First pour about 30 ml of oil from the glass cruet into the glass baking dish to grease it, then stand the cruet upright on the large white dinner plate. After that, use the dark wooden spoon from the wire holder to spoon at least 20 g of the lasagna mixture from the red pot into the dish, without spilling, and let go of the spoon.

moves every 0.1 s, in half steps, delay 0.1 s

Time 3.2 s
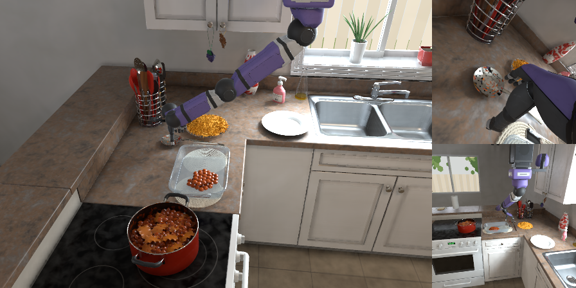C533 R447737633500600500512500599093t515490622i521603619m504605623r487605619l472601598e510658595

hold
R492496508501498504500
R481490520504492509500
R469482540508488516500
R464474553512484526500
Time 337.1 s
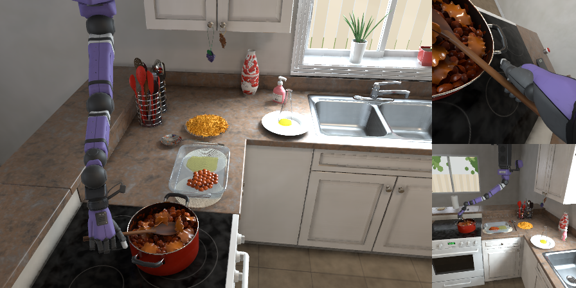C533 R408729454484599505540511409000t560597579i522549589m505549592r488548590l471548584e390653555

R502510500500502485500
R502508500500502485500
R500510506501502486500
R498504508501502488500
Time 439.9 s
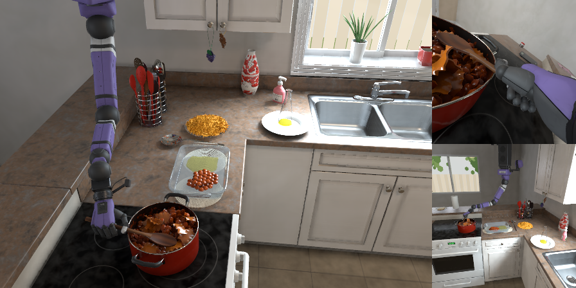C533 R411734467517597485508483402000t560584571i520531576m506529574r492526569l479528564e386681584

Ri499500497
hold
Ri499501498
Ri499501497
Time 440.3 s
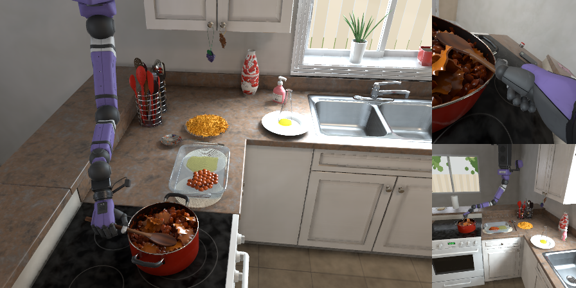C533 R411734467517597485508483402000t560584571i520531574m506529574r492526569l479528564e386681584

hold
hold
Ri500499500
Ri500499502
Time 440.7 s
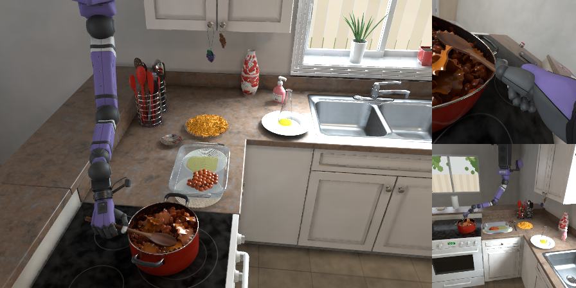C533 R411734467517597485508483402000t560584571i519532572m506529574r492526569l479528564e386681584

Ri501499503
Ri501499504
Ri501500503
Rt499499502i501501501
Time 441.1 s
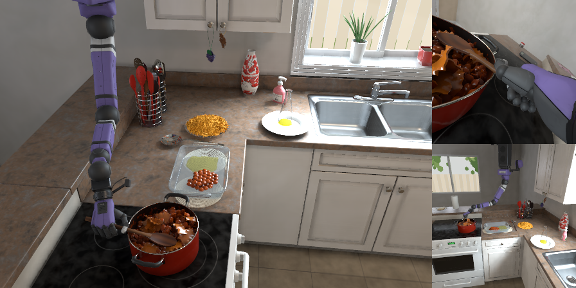C533 R411734467517597485508483402000t560584571i519531575m506529574r492526569l479528564e386681584

Rt498498504i500502498
Ri499501497
Ri499500498
Rt500499502i499499498
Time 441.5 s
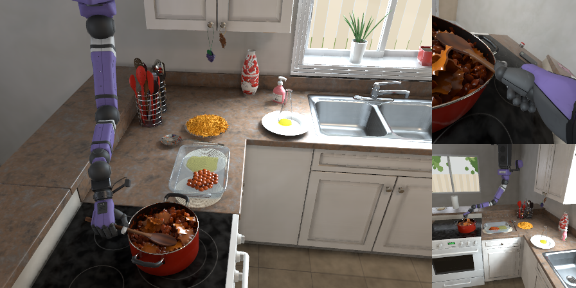C533 R411734467517597485508483402000t558582574i520532575m506529574r492526569l479528564e386681584

Rt499498501i499499497
Rt498498499i499499497
R500500500t499498498i500499497
R500500500500500500500t498498498i501499498
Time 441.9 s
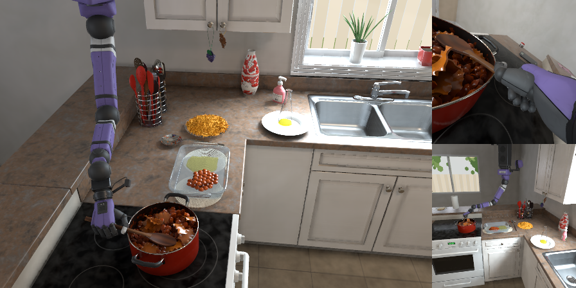C533 R411734467517597485508483402000t558581575i518531573m506529574r492526569l479528564e386681584

Rt498499498i502500499
hold
hold
hold
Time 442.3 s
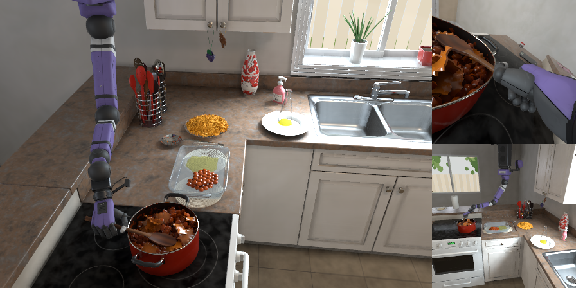C533 R411734467518597484508483402000t555580572i520530572m506529574r492526569l479528564e386681584

hold
hold
hold
hold
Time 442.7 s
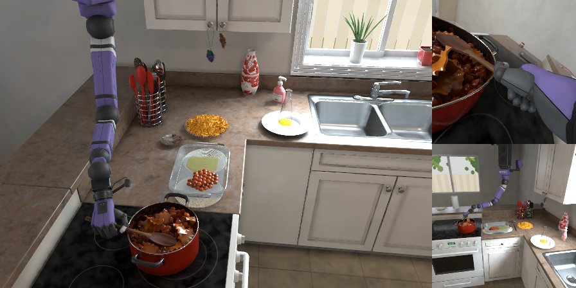C533 R411734467518597484508483402000t555580571i520531572m506529574r492526569l479528564e386681584

hold
hold
hold
hold
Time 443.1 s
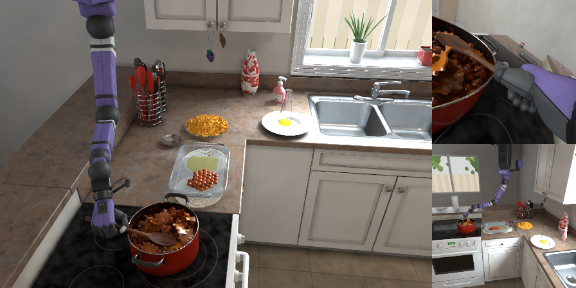C533 R411734467518597484508483402000t555580571i520531572m506529574r492526569l479528564e386681584

hold
hold
hold
hold
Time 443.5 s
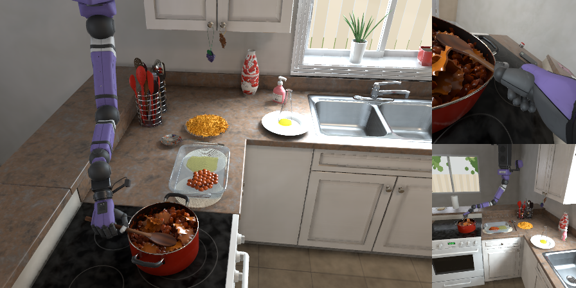C533 R411734467518597484508483402000t555580571i520531572m506529574r492526569l479528564e386681584

hold
hold
hold
hold
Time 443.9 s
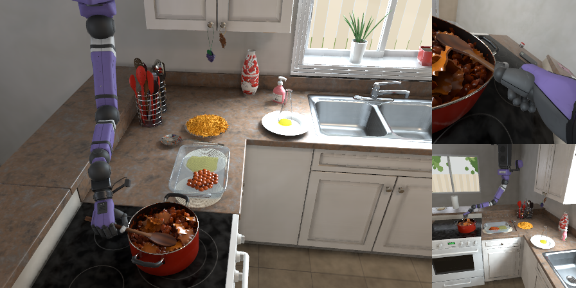C533 R411734467518597484508483402000t555580571i520531572m506529574r492526569l479528564e386681584

hold
hold
Rt504503503i499501502
Rt507505505i498502503
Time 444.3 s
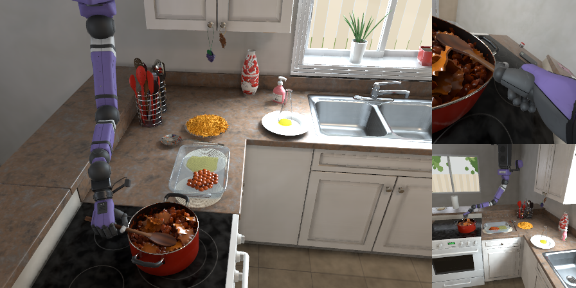C533 R411734467518597484508483402000t555580572i520531572m506529574r492526569l479528564e386681584

Rt507506505i497502504
Rt508504503
Rt504502500
Rt496497500i501499499
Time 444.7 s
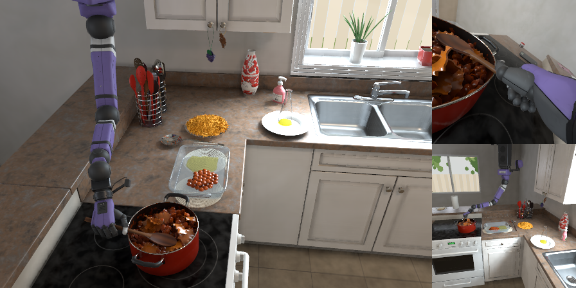C533 R411734467518597485508483402000t564585577i517533576m506529574r492526569l479528564e386681584

Rt493495500i503498496
Ri503497494
Rt499495500i504498494
Rt503495499
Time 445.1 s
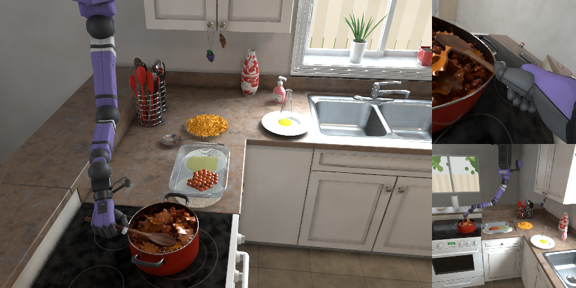C533 R411734467518597484508483402000t560582577i520531573m506529574r492526569l479528564e386681584

Rt504495498i501501498
Rt502496498i497502501
Rt498499498i497504503
Rt493503497i497504505
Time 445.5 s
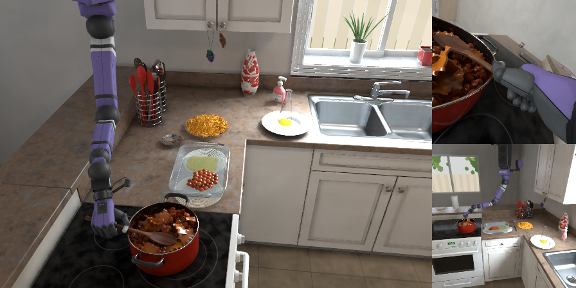C533 R411734467518597484508483402000t562577574i521530571m506529574r492526569l479528564e386681584

hold
Rt498506501i500498499
Rt502504502i502495496
Rt502502502i503495496
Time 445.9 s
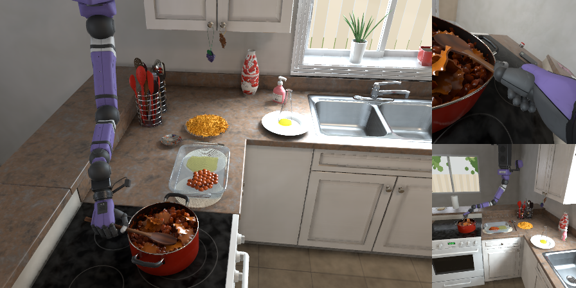C533 R411734467518597485508483402000t557581572i518534575m506529574r492526569l479528564e386681584

Ri504495496
Ri502498498
Rt500499500i499501500
Ri497505503
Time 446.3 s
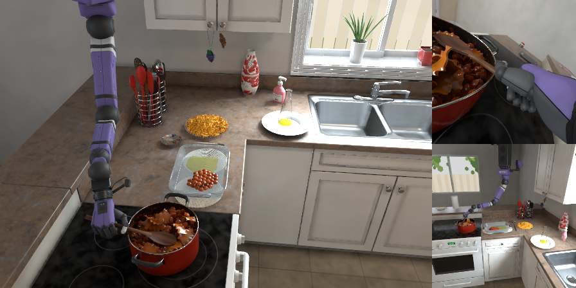C533 R411734467517597485508483402000t559583574i522528571m506529574r492526569l479528564e386681584

Rt501498501i497506502
Rt500499502i498506502
Rt498499504i498505502
Rt498500502i499502501
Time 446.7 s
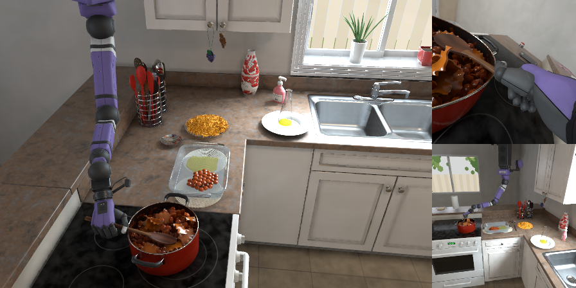C533 R411734467518597485508483402000t559581574i519534574m506529574r492526569l479528564e386681584

Rt499501500i500498500
Ri502494498
Rt497500498i502494498
Rt499498498i503494498
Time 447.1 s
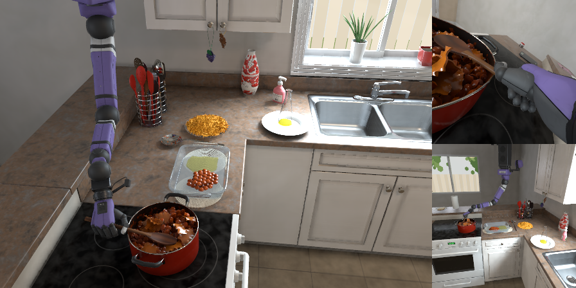C533 R411734467518597484508483402000t558582575i518533575m506529574r492526569l479528564e386681584

Rt501496499i503495496
hold
hold
hold
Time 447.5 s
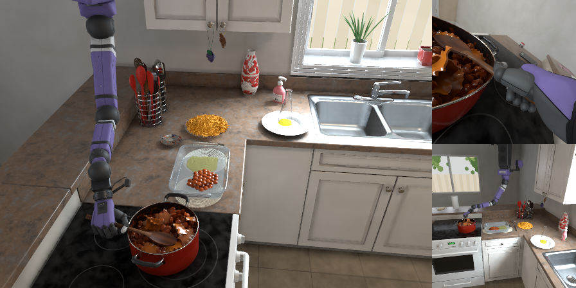C533 R411734467518597484508483402000t558579573i522527572m506529574r492526569l479528564e386681584

hold
hold
hold
hold
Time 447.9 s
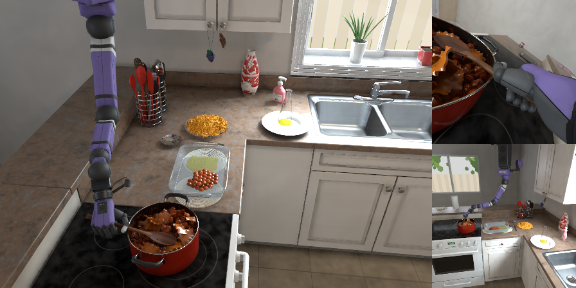C533 R411734467518597484508483402000t558578573i522526572m506529574r492526569l479528564e386681584

hold
hold
hold
hold
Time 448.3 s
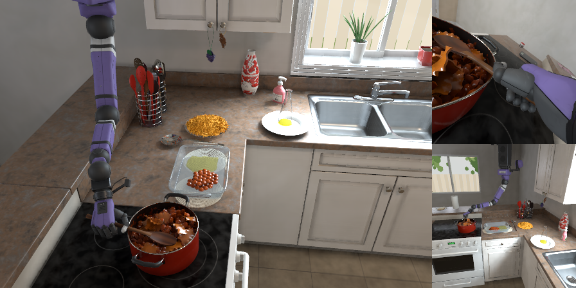C533 R411734467518597484508483402000t558578573i522526572m506529574r492526569l479528564e386681584

hold
hold
hold
hold
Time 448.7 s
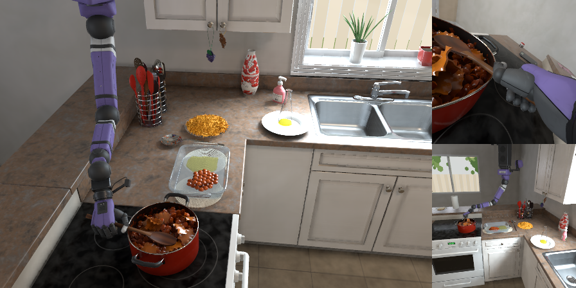C533 R411734467518597484508483402000t559578573i522526572m506529574r492526569l479528564e386681584

hold
hold
hold
hold
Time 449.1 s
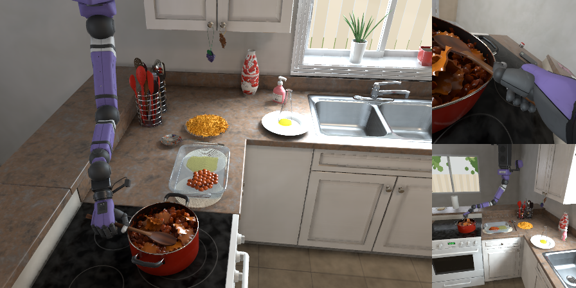C533 R411734467518597484508483402000t558578573i522526572m506529574r492526569l479528564e386681584

hold
hold
hold
hold
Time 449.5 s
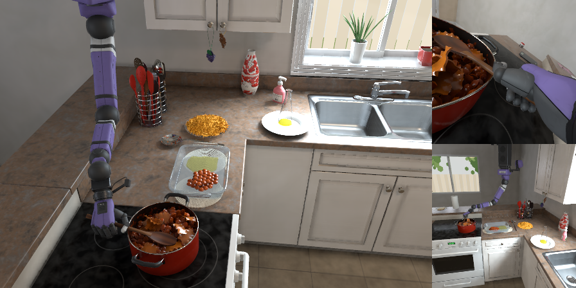C533 R411734467518597484508483402000t558578573i522526572m506529574r492526569l479528564e386681584

hold
Rt500506498i500498503m500501508r500501509l500500505
Rt497509496i501497501m500504512r499504511l500501506
Rt494510494i503496499m500505512r499504511l500501506
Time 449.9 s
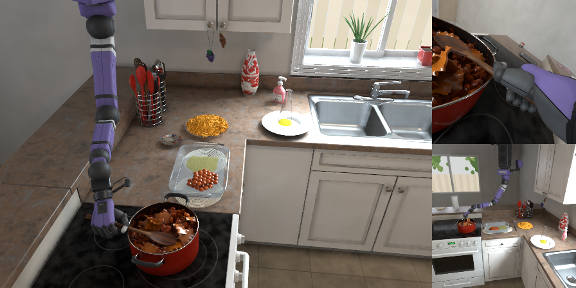C533 R411734467518597484508483402000t558580573i522526573m506529576r492526571l479528565e386681584

Rt500502500i501498502m500503509r499504510l500501505
Rt503497503i500499505m500501507l500500504
Rt504495504i499500506m500501505r500501506l499500504
Ri499500506m500501505r500501505l499500504
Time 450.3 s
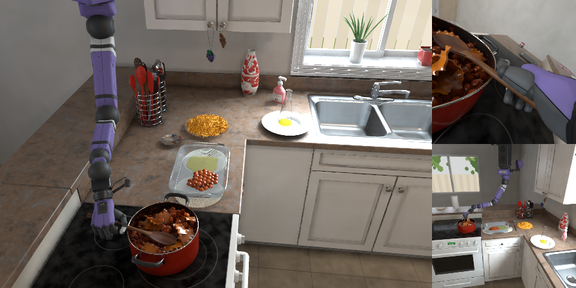C533 R411734467518597485508483402000t557586571i524522576m506533590r491530585l479529573e386681584

Ri499500505m500501505r500501505l500500504
Ri499500505m500501505r500501505l500500504
Ri499500505m500501505r500501505l500500504
Ri498503507m500501505r500501505l499501504
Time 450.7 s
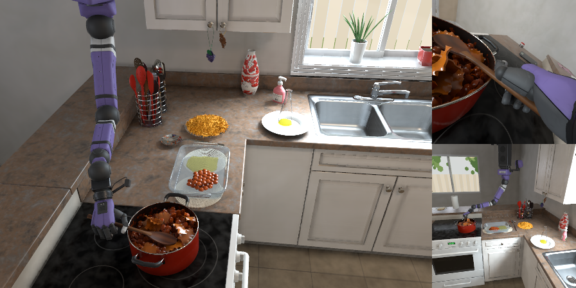C533 R411734467518597484508483402000t559583573i522522583m506534596r491531591l478529578e386681584

Ri498505509m500501505r500501505l499501504
Ri498506509m500501505r500501505l499501504
Ri499505508m500502505r500502505l499501504
Ri499504506r499502505l500501504
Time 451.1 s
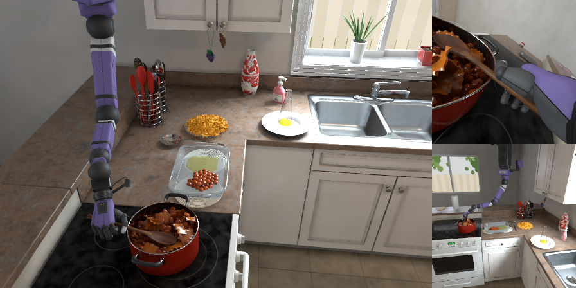C533 R411734467518597485508483402000t559583573i520527593m506536603r491533598l477530583e386681584

Ri500503505l500501504
Ri500503505l499502504
Ri500502504l499502504
Ri500502504l499502504
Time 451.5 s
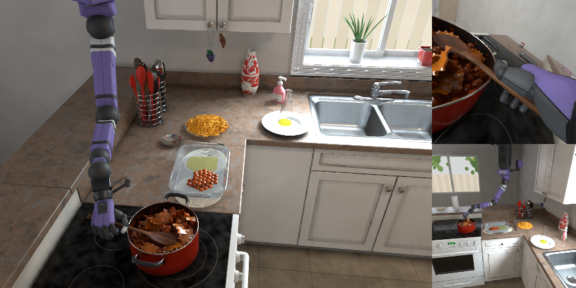C533 R411734467518597485508483402000t559583573i519531599m506537606r490535602l477531588e386681584

Ri500502504l499502503
Ri500502504l499502503
R500498500i500503504l499502503
R498494500l499502503
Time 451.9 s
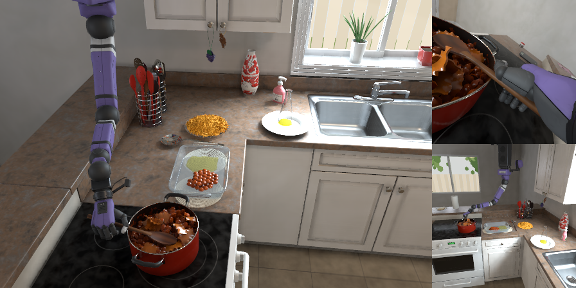C533 R411734467518597485508483402000t559583573i519534606m506537606r490535603l475534593e386681584

R498492501l499502502
R498492501
R500494502
R500494500
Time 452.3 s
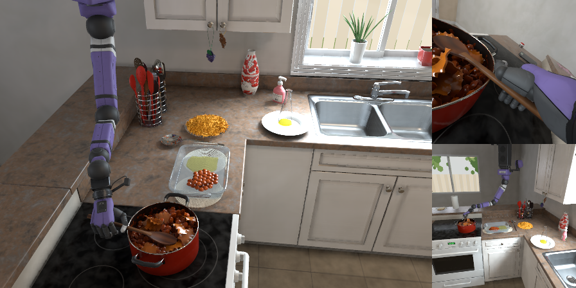C533 R411733467517597485508483402000t559583573i519536608m506537606r490535603l474536596e385682584

R500494502
R498492501
R498492501
R498492500
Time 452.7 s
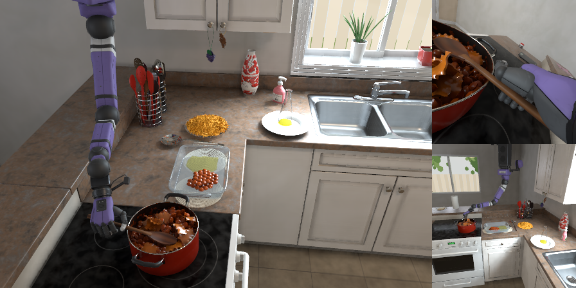C533 R411731467517597485508483402000t559583573i519536608m506537606r490535603l474537596e385682585

R500496500
hold
hold
hold
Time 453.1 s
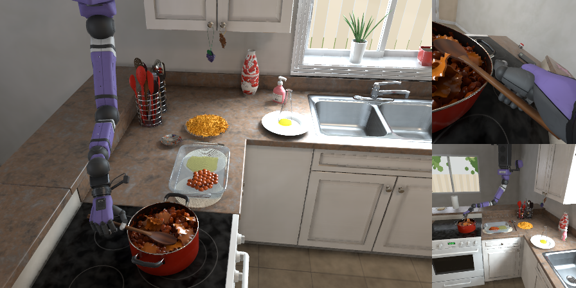C533 R411730467517597484508483402000t559583573i519536608m506537606r490535603l474537596e385682585

Rt499499502
Rt498498504
Rt498498504
Rt498499503
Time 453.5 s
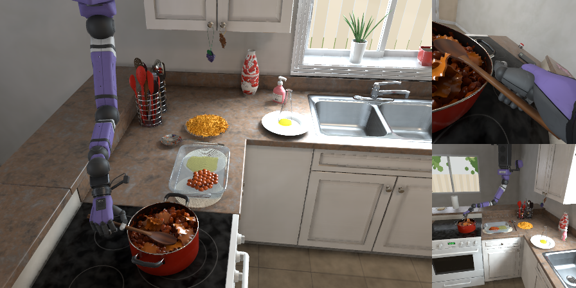C533 R411730467517597485508483402000t558582575i519536608m506537606r490535603l474537596e385682585

Rt498499503
hold
Rt499499502
hold
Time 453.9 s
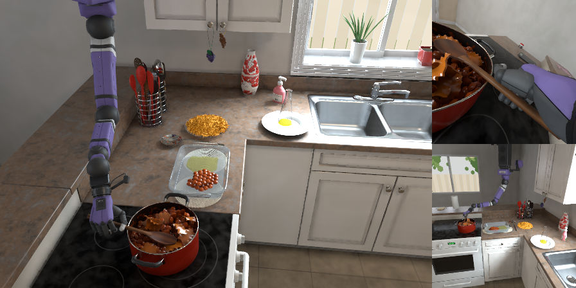C533 R411730467518597485508483402000t556580579i519536608m506537606r490535603l474537596e385682585

Rt499500501
hold
hold
hold
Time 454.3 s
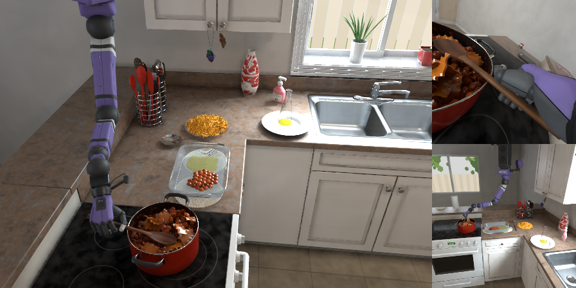C533 R411730467518597485508483402000t555580580i519536608m506537606r490535603l474537596e385682585

hold
hold
Rt500500499
hold
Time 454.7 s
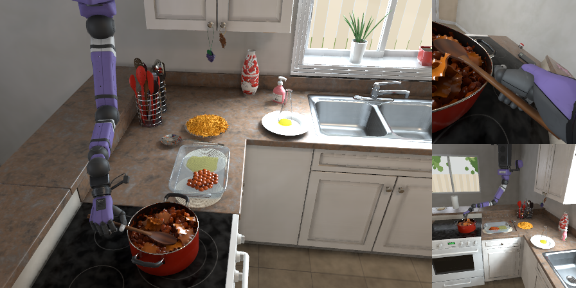C533 R411730467518597485508483402000t555580580i519536608m506537606r490535603l474537596e385682585

hold
Rt501500500
hold
hold
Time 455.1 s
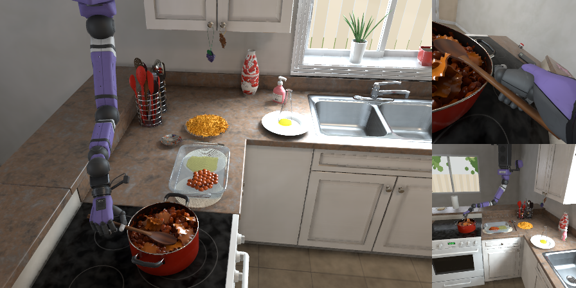C533 R411730467518597485508483402000t555580579i519536608m506537606r490535603l474537596e385682585

hold
hold
hold
hold
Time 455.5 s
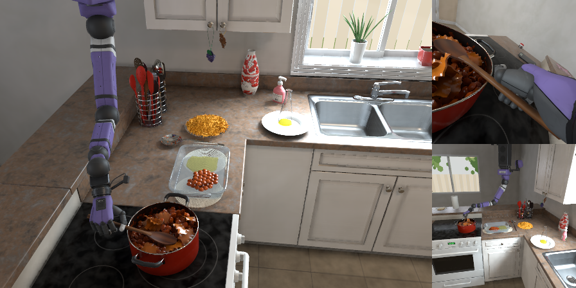C533 R411730467518597485508483402000t555580580i519536608m506537606r490535603l474537596e385682585

hold
Rt499500500
hold
hold
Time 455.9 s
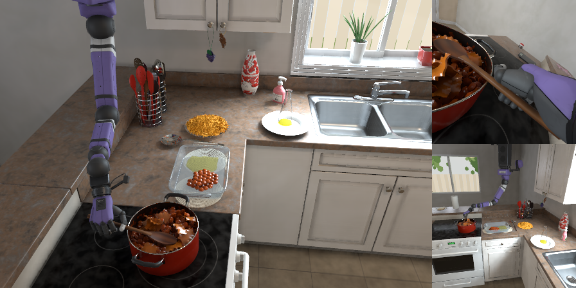C533 R411730467518597485508483402000t555580580i519536608m506537606r490535603l474537596e385682585

hold
hold
hold
hold
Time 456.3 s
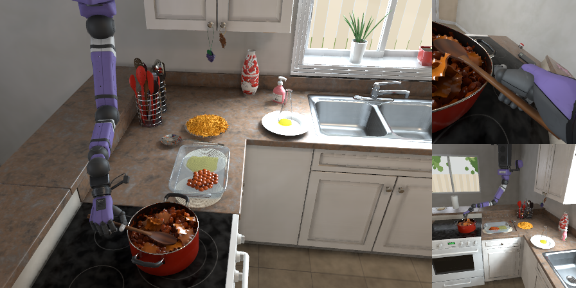C533 R411730467518597485508483402000t554580580i519536608m506537606r490535603l474537596e385682585

Rt501500500
hold
R500500502498500500500
R501502504493500496500
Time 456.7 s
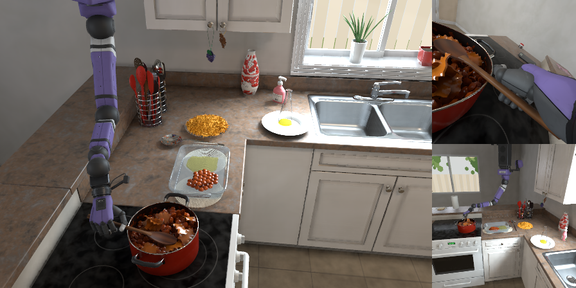C533 R411730467518597485508483402000t555580580i519536608m506537606r490535603l474537596e385682585

R502504509489502495500
R501504511487502495500
R502502509487502495500
R500504506489502495500
